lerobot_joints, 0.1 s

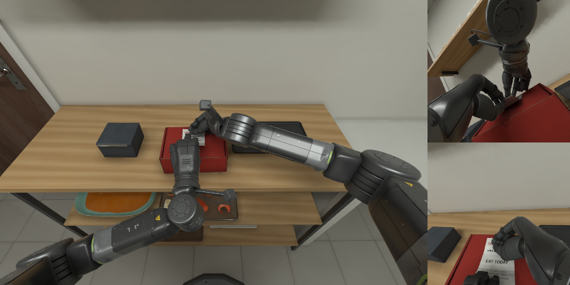R joints 66 24 -77 95 30 -47 105, 554 70 101, 11 71 -70, 99 -13 2, 0, tips 16 42 123, 24 51 125, 5 47 122, -10 42 60, -22 40 55. L joints 28 24 -66 118 -56 -78 76, 479 65 116, 84 8 -54, -54 -5 -84, 0, tips 15 -38 123, 23 -49 124, 5 -49 124, -10 -43 56, -22 -42 51. Torso joints 315. Base. Head 0 46. Camera 83 0 556, 68 0 -74, 0 -100 0
{"right_j1.pos": 65.6, "right_j2.pos": 23.8, "right_j3.pos": -77.4, "right_j4.pos": 94.5, "right_j5.pos": 29.6, "right_j6.pos": -47.2, "right_j7.pos": 104.9, "right_grip.pos": 0, "right_thumb_x.pos": 16.0, "right_thumb_y.pos": 42.5, "right_thumb_z.pos": 122.8, "right_index_x.pos": 24.2, "right_index_y.pos": 50.8, "right_index_z.pos": 125.4, "right_middle_x.pos": 5.4, "right_middle_y.pos": 47.1, "right_middle_z.pos": 122.5, "right_ring_x.pos": -9.8, "right_ring_y.pos": 41.7, "right_ring_z.pos": 60.3, "right_little_x.pos": -21.6, "right_little_y.pos": 40.5, "right_little_z.pos": 54.5, "left_j1.pos": 28.2, "left_j2.pos": 24.2, "left_j3.pos": -66.0, "left_j4.pos": 117.8, "left_j5.pos": -56.0, "left_j6.pos": -78.0, "left_j7.pos": 76.1, "left_grip.pos": 0, "left_thumb_x.pos": 15.3, "left_thumb_y.pos": -37.6, "left_thumb_z.pos": 122.9, "left_index_x.pos": 22.6, "left_index_y.pos": -48.7, "left_index_z.pos": 124.2, "left_middle_x.pos": 5.4, "left_middle_y.pos": -49.0, "left_middle_z.pos": 124.1, "left_ring_x.pos": -10.2, "left_ring_y.pos": -42.8, "left_ring_z.pos": 56.2, "left_little_x.pos": -21.9, "left_little_y.pos": -41.6, "left_little_z.pos": 51.1, "t1.pos": 315.1, "forward.pos": 0.0, "left.pos": 0.0, "turn_left.pos": 0.0, "pan.pos": 0.0, "tilt.pos": 46.0}

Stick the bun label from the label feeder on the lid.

{"right_j1.pos": 64.8, "right_j2.pos": 23.6, "right_j3.pos": -78.0, "right_j4.pos": 93.9, "right_j5.pos": 29.4, "right_j6.pos": -47.1, "right_j7.pos": 104.8, "right_grip.pos": 0, "right_thumb_x.pos": 15.4, "right_thumb_y.pos": 44.0, "right_thumb_z.pos": 122.5, "right_index_x.pos": 23.5, "right_index_y.pos": 48.8, "right_index_z.pos": 124.6, "right_middle_x.pos": 5.2, "right_middle_y.pos": 47.7, "right_middle_z.pos": 124.0, "right_ring_x.pos": -9.8, "right_ring_y.pos": 41.7, "right_ring_z.pos": 60.4, "right_little_x.pos": -21.0, "right_little_y.pos": 40.4, "right_little_z.pos": 53.9, "left_j1.pos": 28.3, "left_j2.pos": 24.2, "left_j3.pos": -66.0, "left_j4.pos": 117.8, "left_j5.pos": -55.9, "left_j6.pos": -78.0, "left_j7.pos": 76.0, "left_grip.pos": 0, "left_thumb_x.pos": 16.7, "left_thumb_y.pos": -47.0, "left_thumb_z.pos": 119.6, "left_index_x.pos": 21.4, "left_index_y.pos": -43.7, "left_index_z.pos": 122.0, "left_middle_x.pos": 5.2, "left_middle_y.pos": -44.4, "left_middle_z.pos": 121.7, "left_ring_x.pos": -10.4, "left_ring_y.pos": -43.1, "left_ring_z.pos": 56.0, "left_little_x.pos": -21.4, "left_little_y.pos": -41.5, "left_little_z.pos": 51.2, "t1.pos": 314.7, "forward.pos": -0.1, "left.pos": 0.2, "turn_left.pos": 0.0, "pan.pos": -0.2, "tilt.pos": 45.9}
